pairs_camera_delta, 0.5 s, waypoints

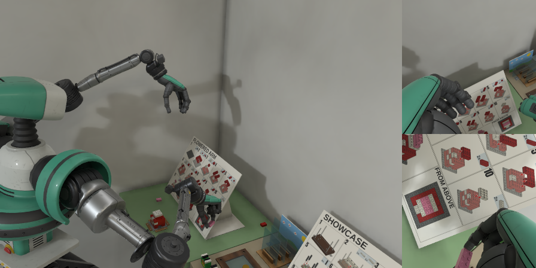R 35 330 1211, 20 95 24, 54 -32 78, 16, tips 16 24 125, 15 65 126, 7 45 63, -10 43 56, -22 42 51. L -92 -91 1203, 2 100 4, -91 3 -42, 45, tips 15 -17 124, 21 -77 125, 4 -77 125, -13 -77 122, -28 -80 109. Base. Camera 878, 3 -92 -38

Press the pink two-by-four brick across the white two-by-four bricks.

R: position x=-136 y=-13 z=+51 rotation rx=+4.3 ry=-34.4 rz=-2.4 grip=-15 thumb thumb_x=+1 thumb_y=+13 thumb_z=-3 index index_x=+2 index_y=-12 index_z=-3 middle middle_x=+0 middle_y=+0 middle_z=+0 ring ring_x=+0 ring_y=-1 ring_z=+1 little little_x=+0 little_y=+0 little_z=+0 | L: position x=+0 y=+0 z=+0 grip=+1 thumb thumb_x=+0 thumb_y=+0 thumb_z=+0 index index_x=+0 index_y=+0 index_z=+0 middle middle_x=+0 middle_y=+0 middle_z=+0 little little_x=+0 little_y=+0 little_z=+0 | base forward=+0 left=+0 turn_left=+0.0
